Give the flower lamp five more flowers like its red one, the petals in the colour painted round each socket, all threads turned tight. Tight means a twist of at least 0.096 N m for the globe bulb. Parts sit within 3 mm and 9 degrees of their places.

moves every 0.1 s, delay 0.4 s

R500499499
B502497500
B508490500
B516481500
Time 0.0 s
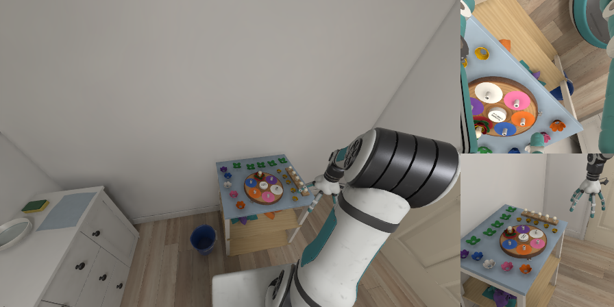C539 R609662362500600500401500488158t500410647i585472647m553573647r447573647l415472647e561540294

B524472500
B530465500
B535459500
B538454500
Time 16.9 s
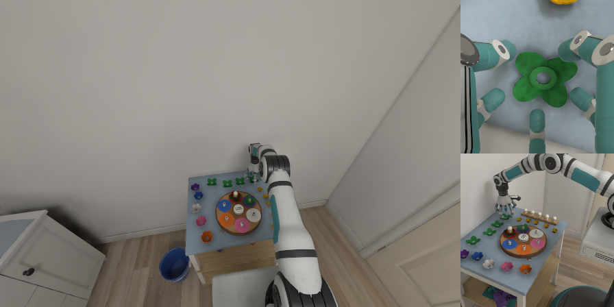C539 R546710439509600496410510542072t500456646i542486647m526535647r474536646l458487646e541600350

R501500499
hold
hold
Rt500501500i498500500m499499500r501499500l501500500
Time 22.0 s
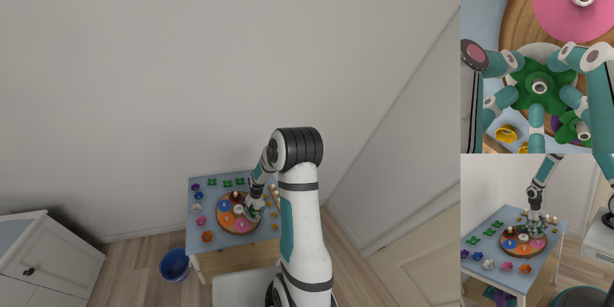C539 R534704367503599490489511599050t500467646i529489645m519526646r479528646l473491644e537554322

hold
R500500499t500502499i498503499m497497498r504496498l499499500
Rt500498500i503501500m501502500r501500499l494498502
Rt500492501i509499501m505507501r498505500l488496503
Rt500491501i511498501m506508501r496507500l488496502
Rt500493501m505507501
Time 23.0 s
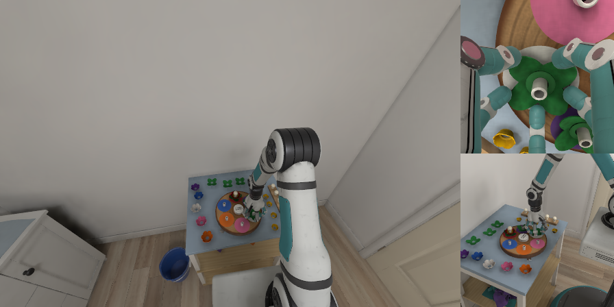C539 R534706367503599490489511599064t500460646i537488646m523532647r476532646l462488646e537555323

R501489500
R500483502500499500500
R499478506500498500500
R497481516500495500500
R495490530500491500500
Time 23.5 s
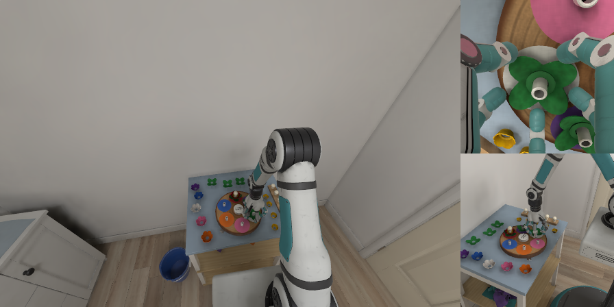C539 R534705367503599490489511599069t500458647i540487646m525534647r475535646l460487646e537554322

R493497540500487500500
R492499545500486501500
R491499546501485501500
R491499546501485500500
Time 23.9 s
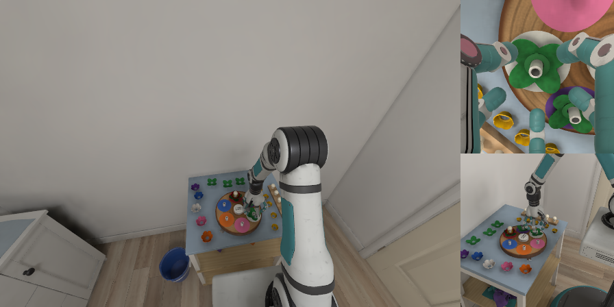C539 R533697373504599490483510598069t500458647i540487646m525534647r475535646l460487646e537553321

R490499546501485500500
R490499547500485501500
R491499547500485501500
R492499547501485501500
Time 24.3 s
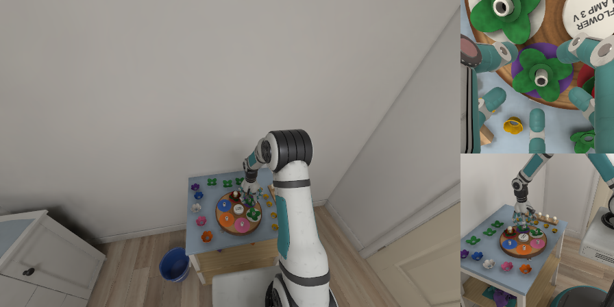C539 R529697393505599491461510592069t500458647i540487646m525534647r475535646l460487646e534562330

R492500545501486501500
R492503543501487501500
R493507535501489500500
R495510523501492500500
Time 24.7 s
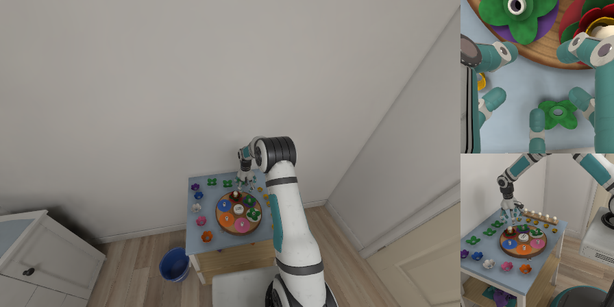C539 R525697414507599492441511580069t500458647i540487646m525534647r475535646l460487646e532575339

R498508512
R500503504501499501500
R501500500
hold
